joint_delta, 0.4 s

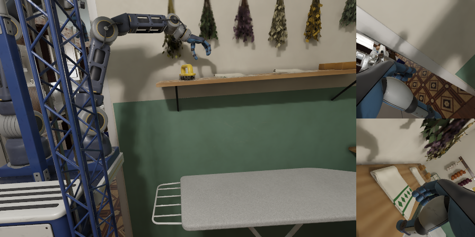R joints 40 14 -21 75 -16 42 26, 493 -645 1542, 6 -28 -96, 21 -94 28, 51, tips 12 7 104, 18 71 105, 4 71 105, -11 72 102. L joints -7 -5 23 63 -16 89 27, 523 -27 1675, 0 0 -100, -100 0 0, 81, tips 13 10 103, 18 -89 104, 3 -89 105, -11 -90 102. Torso joints 763. Camera -562 -507 1470, 97 1 -24, -1 -100 -7

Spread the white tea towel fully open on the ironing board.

R614638516320603580423501t500500500i500500500m500500500r500500500 L500500500499499501500500
